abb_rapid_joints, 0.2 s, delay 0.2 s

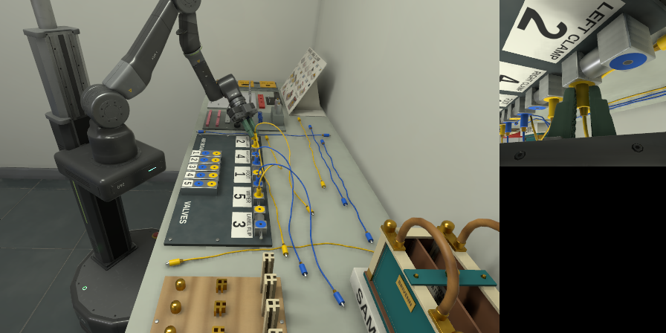R joints -75 51 102 -67 52 145, 364 416 55, 70 -18 -69, 25 97 0, 12. Torso joints 489. Camera 945 -493 570, -46 71 -53, 82 56 4
MoveAbsJ [-75.1,51.0,101.6,-66.7,52.0,144.6], vmax, fine, tool0;
g_MoveTo 12.5;
Set_torso [489.4];

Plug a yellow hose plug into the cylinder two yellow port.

MoveAbsJ [-75.1,50.8,101.8,-67.1,52.1,145.2], vmax, fine, tool0;
g_MoveTo 27.5;
